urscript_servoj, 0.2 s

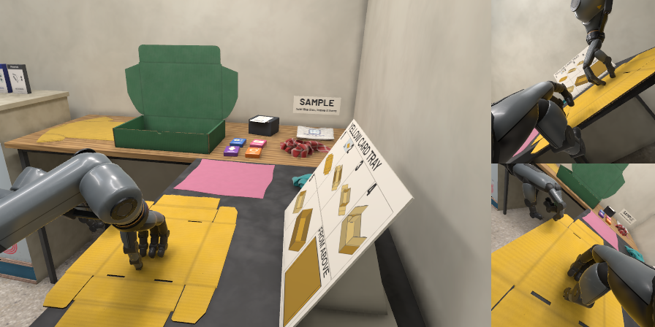R joints 26 17 -24 96 53 -84 -40, 550 -43 19, -1 0 -100, 20 98 0, 23, tips 17 27 123, 25 66 125, 6 67 124, -14 67 121. L joints -38 3 -28 118 -45 -8 35, 441 107 16, 63 -13 -76, -75 15 -64, 26, tips 17 -17 108, 27 -76 109, 6 -44 75, -13 -40 67. Torso joints 633. Base. Camera 721 -630 444, 7 93 -35, 100 -7 1
servoj([0.4587, 0.2930, -0.4138, 1.6781, 0.9185, -1.4601, -0.7004]) # right
rq_move(194) # right
set_thumb([0.017, 0.027, 0.123]) # right
set_index([0.025, 0.066, 0.125]) # right
set_middle([0.006, 0.067, 0.124]) # right
set_ring([-0.014, 0.067, 0.121]) # right
servoj([-0.6652, 0.0539, -0.4961, 2.0678, -0.7847, -0.1326, 0.6097]) # left
rq_move(185) # left
set_thumb([0.017, -0.017, 0.108]) # left
set_index([0.027, -0.076, 0.109]) # left
set_middle([0.006, -0.044, 0.075]) # left
set_ring([-0.013, -0.040, 0.067]) # left
set_torso([0.633])
set_base([0.000, 0.000, 0.0000])

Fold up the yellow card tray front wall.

servoj([0.4531, 0.2915, -0.4195, 1.6590, 0.9166, -1.4472, -0.7126]) # right
set_thumb([0.017, 0.027, 0.124]) # right
set_index([0.025, 0.067, 0.125]) # right
set_ring([-0.015, 0.066, 0.121]) # right
servoj([-0.6577, 0.0571, -0.4963, 2.0659, -0.7813, -0.1401, 0.6114]) # left
set_thumb([0.018, -0.017, 0.108]) # left
set_middle([0.006, -0.043, 0.075]) # left
set_base([0.000, 0.000, 0.0001])
